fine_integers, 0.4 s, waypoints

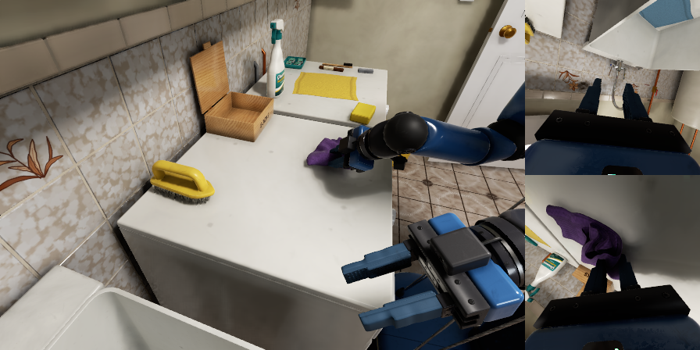R 503 -159 881, 45 -53 -72, 3 82 -58, 24. L 496 286 1022, 87 30 -39, -34 94 -3, 40. Base. Camera 575 444 1308, 16 -75 -65, -98 -21 0
50274,-15925,88117,-1548,25507,-8226,2449,49610,28564,102207,-3613,19469,1917,4042,0,0,0

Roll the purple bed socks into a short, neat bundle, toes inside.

50247,-15926,88273,-1514,25520,-8124,86,49608,28558,102236,-3613,19466,1917,4042,-1,5,3
